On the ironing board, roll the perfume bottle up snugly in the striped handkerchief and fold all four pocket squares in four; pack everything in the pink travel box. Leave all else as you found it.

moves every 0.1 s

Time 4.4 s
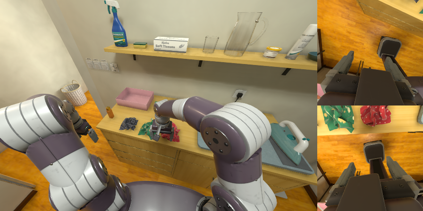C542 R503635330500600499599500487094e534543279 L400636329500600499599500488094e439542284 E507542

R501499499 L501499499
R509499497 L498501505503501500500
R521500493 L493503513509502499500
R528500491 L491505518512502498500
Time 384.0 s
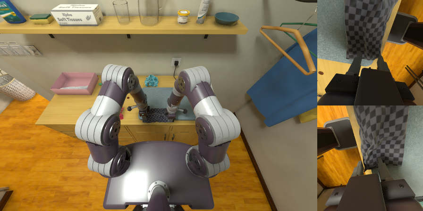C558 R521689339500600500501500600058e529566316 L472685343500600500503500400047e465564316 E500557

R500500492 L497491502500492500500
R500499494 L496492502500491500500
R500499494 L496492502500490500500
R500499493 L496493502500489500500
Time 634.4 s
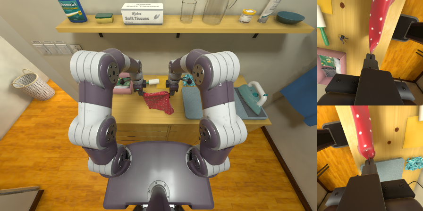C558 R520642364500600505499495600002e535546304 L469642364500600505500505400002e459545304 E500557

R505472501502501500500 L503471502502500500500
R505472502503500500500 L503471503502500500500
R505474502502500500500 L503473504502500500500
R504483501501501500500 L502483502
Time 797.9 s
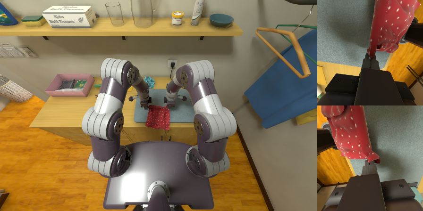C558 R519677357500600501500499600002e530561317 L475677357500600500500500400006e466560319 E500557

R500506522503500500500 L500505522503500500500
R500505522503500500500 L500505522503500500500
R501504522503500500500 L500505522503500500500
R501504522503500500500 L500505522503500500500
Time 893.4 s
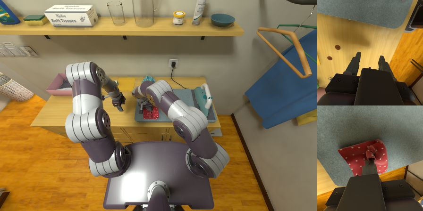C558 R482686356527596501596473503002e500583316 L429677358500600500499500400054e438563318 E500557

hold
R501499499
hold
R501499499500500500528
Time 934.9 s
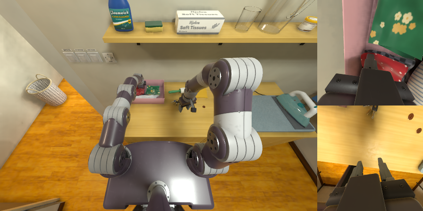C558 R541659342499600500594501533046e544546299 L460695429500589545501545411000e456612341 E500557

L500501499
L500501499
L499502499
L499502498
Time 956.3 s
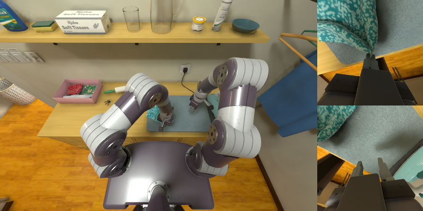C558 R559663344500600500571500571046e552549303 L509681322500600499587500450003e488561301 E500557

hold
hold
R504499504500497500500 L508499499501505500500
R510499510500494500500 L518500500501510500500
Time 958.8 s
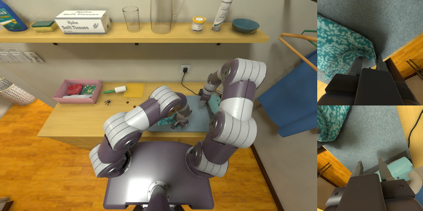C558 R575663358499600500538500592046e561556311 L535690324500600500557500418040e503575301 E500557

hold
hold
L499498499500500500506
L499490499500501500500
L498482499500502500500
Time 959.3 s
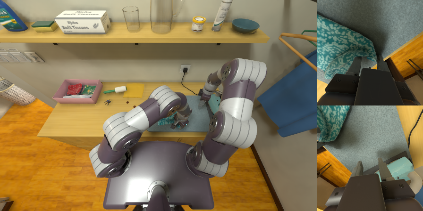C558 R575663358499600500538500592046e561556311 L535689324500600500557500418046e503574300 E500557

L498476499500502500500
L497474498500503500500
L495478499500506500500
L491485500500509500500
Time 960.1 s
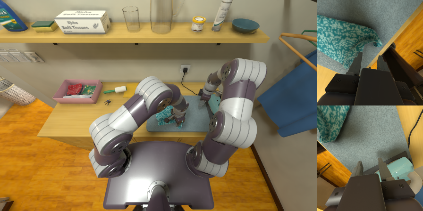C558 R575663358499600500538500592046e561556311 L527674325501600500538500407046e493561298 E500557

L465492503500510501500
L460493504500510501500
L455494505500511501500
L451495505500511501500
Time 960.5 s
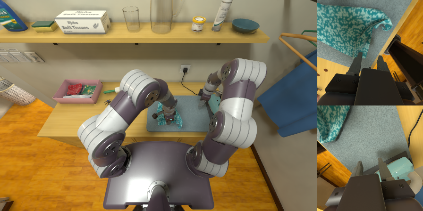C558 R575663358499600500538500592046e561556311 L510672327500600500522500402046e484556299 E500557

L447497505500511500500
R499499499 L448498505500510500500
L466499503500506501500
L487499500
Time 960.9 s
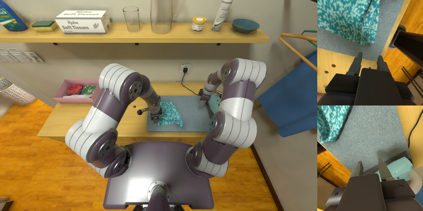C558 R575663358500600500538500592046e562556311 L492671330501600500509499400046e474553300 E500557

hold
hold
R490505490500498500494 L502503500501499501500
R480510481500496500500 L503506501
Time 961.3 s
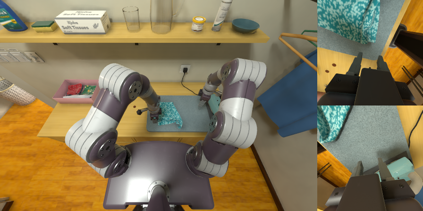C558 R574664357499600500537500593040e560556311 L492671330500600500509500400046e474553300 E500557

R476512477500495499500 L504508500501498500500
R476513477500495500500 L504508500
R476513477500495500500 L505508500501498500500
R477512477500495500500 L505507501501498500500
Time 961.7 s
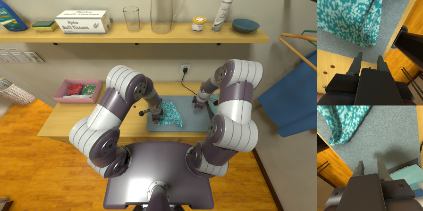C558 R564670347500600500530500595040e556555309 L494675330499600501512501401046e477556302 E500557

R477512477500495500500 L505507501501498500500
R477513477500495501500 L505507501501498500500
R477513477500495501500 L505507501501498500500
R477513477500495500500 L505508500
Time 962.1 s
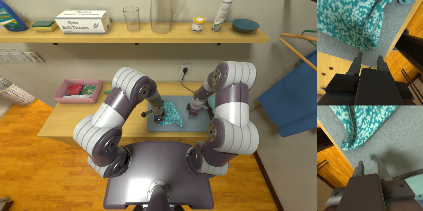C558 R555676338500600500523500597040e551555308 L496678331499600502515502401046e479559304 E500557

R477513477500495500500 L505508500501498500500
R478512478500496500500 L504507500
R486507486 L502504500
R494501495500499501500
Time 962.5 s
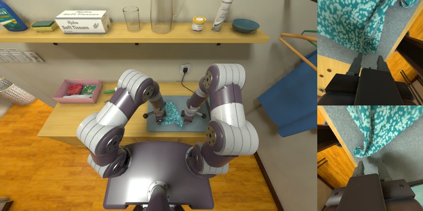C558 R547680330501600500518500598040e546557308 L498682331499600503517503401046e482561305 E500557

R499499499
hold
hold
hold
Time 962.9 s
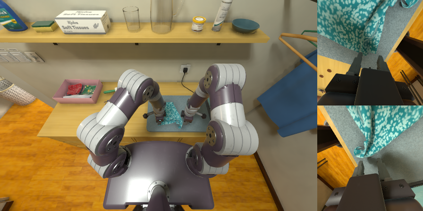C558 R547680330500600500517500598040e546557308 L498682331499600503517503401046e482561305 E500557

hold
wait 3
R498496499500504500506 L499495506500506500500
R496492498500509500500 L498492513500513500500
R494490498500510500500 L498491516500516500500
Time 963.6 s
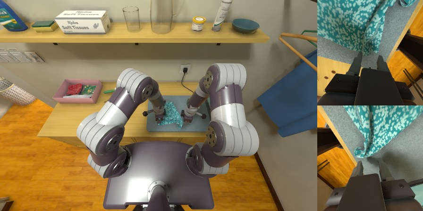C558 R546679330500600500524500597046e546556307 L498680334499600503508503400046e480561306 E500557

R493491498500510500500 L498491515500516500500
R493492498500510500500 L499492515500516500500
R492493498500510500500 L499493515500516500500
R491494498500510500500 L499494515500516500500
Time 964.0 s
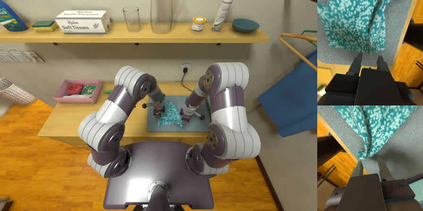C558 R543676329500600500538500593046e544553304 L498677341500600502483502401046e479560308 E500557

R491494498500511500500 L499494515500516500500
R490495498500511500500 L499495514500515500500
R489496498500510500500 L499496514500515500500
R489496499500510500500 L499496514500516500500
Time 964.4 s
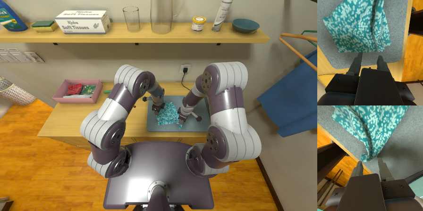C558 R539674329501600500552500585046e542552303 L498675348500600501461501408046e478561311 E500557

R489497499500510501500 L499497513500516500500
R488498499500510501500 L499498513500516500500
R488498499500510500500 L500497513500516500500
R488498499500510500500 L500498513500516500500
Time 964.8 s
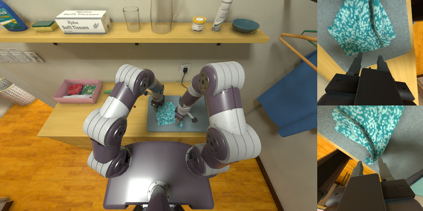C558 R534673329501600500564500576046e539551302 L498674354500600500440501420046e477563314 E500557

R488499499500510500500 L500499513500515500500
R487500499500511500500 L500500512500516500500
R486500499500512500500 L500500512501516500500
R485501499501512500500 L500501512501516499500
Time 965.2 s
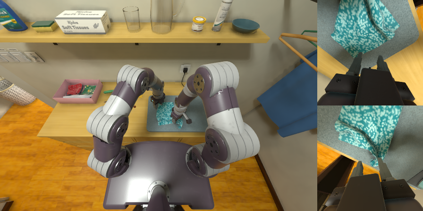C558 R529673329501600500576499565046e535552302 L498674360500600500422500437046e477566317 E500557

R483503500501512500500 L501502512501516499500
R482504500500513500500 L501503511501516500500
R482505500500513501500 L502504511501517500500
R481506500500512501500 L503505512501517499500
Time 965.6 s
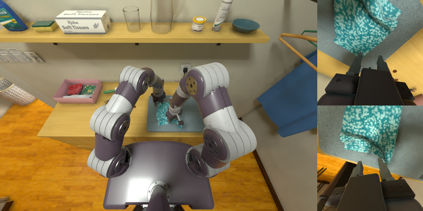C558 R522675329502600500587499549046e531554303 L499676365501600500409501458046e478569320 E500557

R480507500501512500500 L503506511500517499500
R479508499501512500500 L503506511500516500500
R478509500500513500500 L503507511501516500500
R477509500500513500500 L504508510501516499500
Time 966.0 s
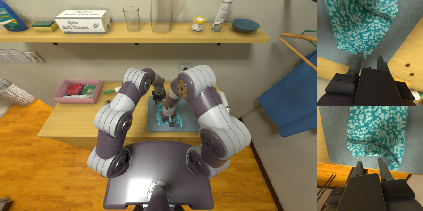C558 R513679329502600500595498532046e524557305 L500679370501600500402501482046e478574324 E500557

R476510500501512500500 L504509510501516499500
R476511500501512500500 L504510510501516499500
R478511500500512501500 L504509509501515499500
R486506500500507501500 L502505505501510500500
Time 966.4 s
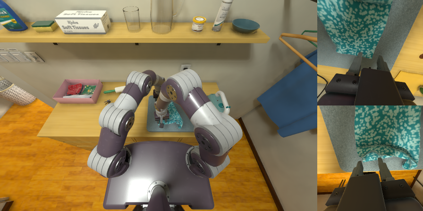C558 R503684330503600500599497514046e517563306 L502683375503600500400503505046e479580327 E500557

L501501501
hold
hold
hold
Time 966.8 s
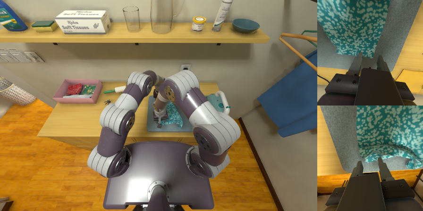C558 R502684330503600500599497512046e516563306 L502684375502600500400502509046e480581327 E500557

R500500499
hold
R501500499
hold
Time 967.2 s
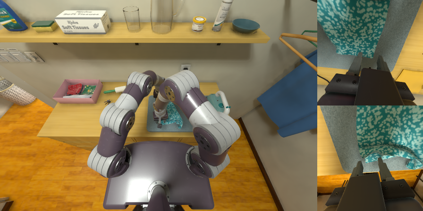C558 R502684330503600500599497512046e516563306 L502684375502600500400502509046e480581327 E500557

hold
hold
R500503499 L502504502
R501506499 L504508505
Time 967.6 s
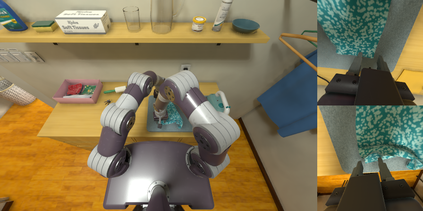C558 R502686330503600500599497512046e516564307 L503685376502600500400502509046e480582327 E500557

R501507500500501500500 L504509506
R501507500 L503507504499500499500
R500507499 L501507501
R500506498 L500506499
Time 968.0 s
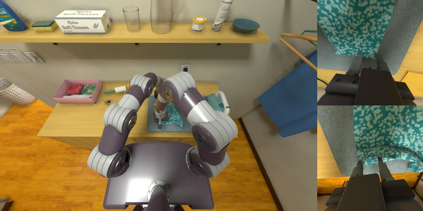C558 R503689330503600500599497511046e515566308 L504689378503600499400503509046e481587329 E500557

R500505498 L500506499501500500500
R500505499 L500505499
hold
L500500499
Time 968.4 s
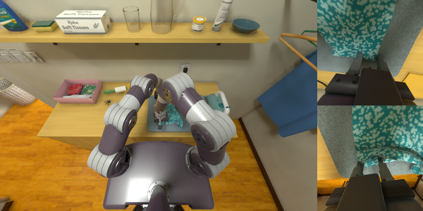C558 R503691330503600500599497511046e515568309 L504691378503600500400503509046e481588329 E500557

hold
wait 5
R500500499 L500500499
R500501499 L500501499
R500502499 L500502499
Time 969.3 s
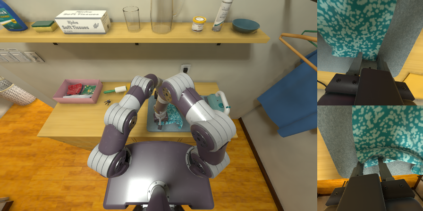C558 R503691330503600500599497511046e515568309 L504691378503600500400503509046e481588330 E500557

R500503499 L500503499
R500503499 L500503499
R500503499 L500503499
R501503499500500500493 L501503499500500500494
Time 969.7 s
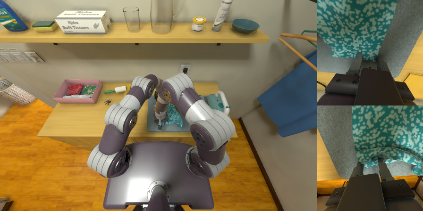C558 R503692330502600500599498511046e514569310 L504692378502600500400502509044e481590330 E500557

R503503499 L502503499
R505503500500500500494 L505502499500500499491
R506503500 L506502499
R506503500500500500493 L507503498500500500493
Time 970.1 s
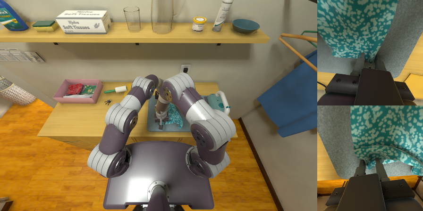C558 R504692330502600500599498511027e516569311 L506692378503600500400503509025e482590330 E500557

R506503499 L507502498
R505502499500500500494 L505502498500500500495
R506502499 L505502499
R505503499500500500494 L504502499500500500494
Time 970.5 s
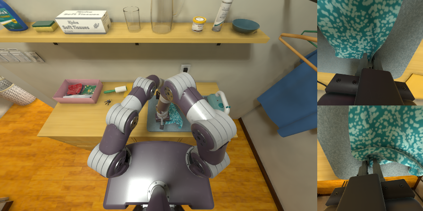C558 R506692331503600500599497511013e517569311 L507692378502600500400502509013e483590330 E500557

R505502499 L505502498
R505502499500500500496 L505502498500500500496
R506502500 L505502498
R505503499 L505502498
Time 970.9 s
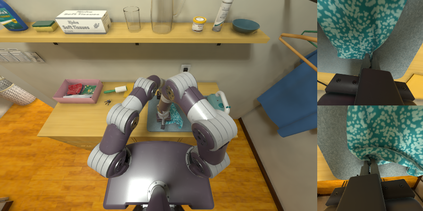C558 R508692331502600500599498511009e518568311 L509692378502600500400502509008e484591330 E500557

R505503499 L505502498
R506502499 L505502499
hold
R503503499
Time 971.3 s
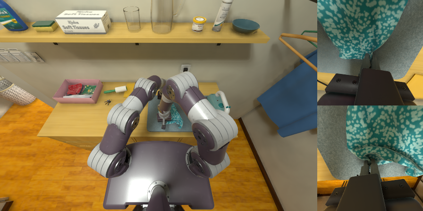C558 R508692331502600500599498511009e519568311 L510692378502600500400502509008e485591330 E500557

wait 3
R503502499 L502502498
R504502499 L503502498
hold
R503502499
